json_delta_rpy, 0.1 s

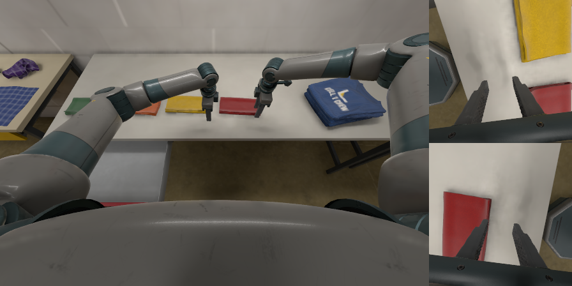R 653 -230 910, 7 0 -100, -100 6 -7, 51. L 636 27 903, 7 0 -100, 99 -7 7, 50. Base. Head 0 62. Camera 122 -1 1548, 47 0 -89, 0 -100 0

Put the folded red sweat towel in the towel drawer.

{"right": {"position": {"x": 6.2, "y": -1.7, "z": -2.2}}, "left": {"position": {"x": 9.9, "y": -11.3, "z": -1.7}}}
